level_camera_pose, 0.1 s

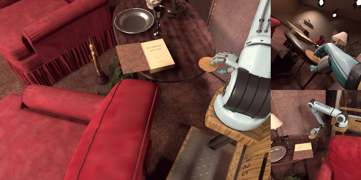R 364 800 685, -54 74 40, -60 -67 43, 40, tips 15 19 124, 21 74 125, 4 74 125, -12 74 122, -28 77 109. Camera 1413, -5 82 57, 100 6 0
R591700421446574540440433543040t500500500i500500500m500500500r500500500l500500500

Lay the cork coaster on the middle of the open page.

R589700423438564545448423537040t500499500
